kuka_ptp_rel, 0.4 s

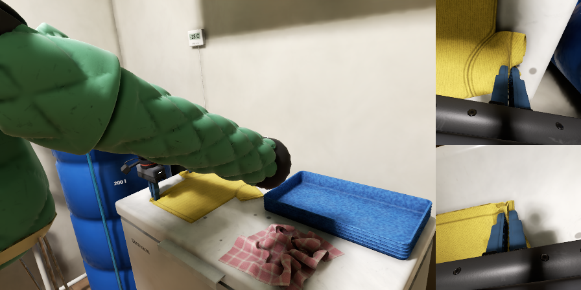R joints 60 7 -92 98 -121 89 -88, 562 235 16, 0 0 -100, 0 100 0, 5. L joints 89 45 -120 94 -94 59 -130, 787 302 24, 0 0 -100, 0 100 0, 4. Torso joints 827. Base. Camera 54 -635 504, 66 68 -31, 69 -72 -10

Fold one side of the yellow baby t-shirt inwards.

R: PTP_REL {A1 0.21, A2 0.80, A3 0.45, A4 1.20, A5 0.09, A6 -0.39, A7 0.09}
R: GRIP(6.8)
L: PTP_REL {A1 1.62, A2 -0.30, A3 0.38, A4 1.55, A5 -0.16, A6 2.14, A7 1.70}
L: GRIP(6.1)
